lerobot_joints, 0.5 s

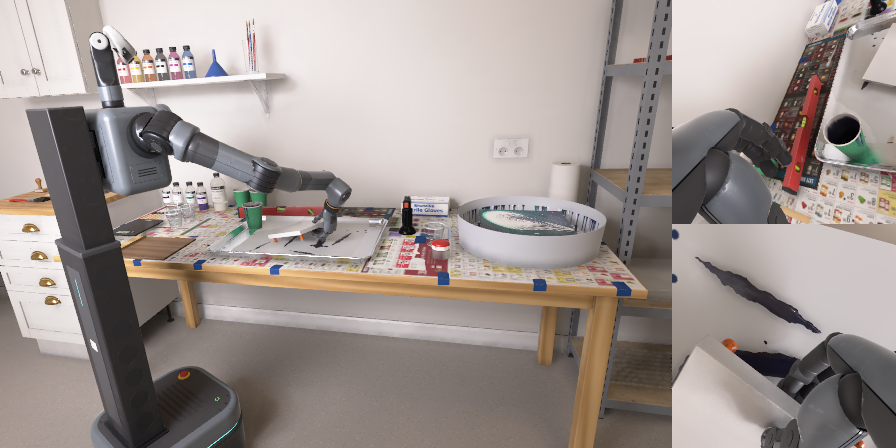R joints 40 46 -42 59 97 -72 93, 620 -260 75, 1 94 -34, 0 -34 -94, 16, tips 18 28 123, 25 60 125, 6 60 125, -14 60 121. L joints 6 44 10 140 55 -98 16, 463 279 340, -1 -1 -100, -94 34 1, 58, tips 17 -10 123, 27 -84 124, 6 -84 124, -13 -40 66. Torso joints 716. Base. Camera -519 -1362 603, 71 63 -31, 64 -76 -6
{"right_j1.pos": 40.1, "right_j2.pos": 46.3, "right_j3.pos": -42.3, "right_j4.pos": 58.7, "right_j5.pos": 97.1, "right_j6.pos": -72.4, "right_j7.pos": 92.8, "right_grip.pos": 16, "right_thumb_x.pos": 17.7, "right_thumb_y.pos": 27.8, "right_thumb_z.pos": 123.5, "right_index_x.pos": 24.7, "right_index_y.pos": 59.9, "right_index_z.pos": 125.1, "right_middle_x.pos": 5.6, "right_middle_y.pos": 59.8, "right_middle_z.pos": 124.9, "right_ring_x.pos": -13.7, "right_ring_y.pos": 59.6, "right_ring_z.pos": 120.7, "left_j1.pos": 6.2, "left_j2.pos": 44.3, "left_j3.pos": 9.8, "left_j4.pos": 140.0, "left_j5.pos": 54.9, "left_j6.pos": -98.5, "left_j7.pos": 15.6, "left_grip.pos": 60, "left_thumb_x.pos": 17.0, "left_thumb_y.pos": -9.8, "left_thumb_z.pos": 123.5, "left_index_x.pos": 26.9, "left_index_y.pos": -83.8, "left_index_z.pos": 124.5, "left_middle_x.pos": 5.6, "left_middle_y.pos": -84.0, "left_middle_z.pos": 124.4, "left_ring_x.pos": -13.1, "left_ring_y.pos": -40.5, "left_ring_z.pos": 66.3, "t1.pos": 716.3, "forward.pos": 0.0, "left.pos": 0.0, "turn_left.pos": 0.0}

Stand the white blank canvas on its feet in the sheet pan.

{"right_j1.pos": 40.1, "right_j2.pos": 46.4, "right_j3.pos": -42.3, "right_j4.pos": 58.8, "right_j5.pos": 97.1, "right_j6.pos": -72.4, "right_j7.pos": 92.9, "right_grip.pos": 22, "right_thumb_x.pos": 16.7, "right_thumb_y.pos": 27.4, "right_thumb_z.pos": 123.3, "right_index_x.pos": 25.6, "right_index_y.pos": 65.5, "right_index_z.pos": 124.1, "right_middle_x.pos": 5.6, "right_middle_y.pos": 65.9, "right_middle_z.pos": 124.3, "right_ring_x.pos": -14.7, "right_ring_y.pos": 65.1, "right_ring_z.pos": 120.7, "left_j1.pos": 6.2, "left_j2.pos": 44.3, "left_j3.pos": 9.9, "left_j4.pos": 140.0, "left_j5.pos": 54.9, "left_j6.pos": -98.5, "left_j7.pos": 15.6, "left_grip.pos": 60, "left_thumb_x.pos": 17.1, "left_thumb_y.pos": -9.3, "left_thumb_z.pos": 123.0, "left_index_x.pos": 27.3, "left_index_y.pos": -84.0, "left_index_z.pos": 124.5, "left_middle_x.pos": 5.6, "left_middle_y.pos": -84.7, "left_middle_z.pos": 124.3, "left_ring_x.pos": -13.2, "left_ring_y.pos": -40.5, "left_ring_z.pos": 66.4, "t1.pos": 716.3, "forward.pos": 0.0, "left.pos": 0.0, "turn_left.pos": 0.0}
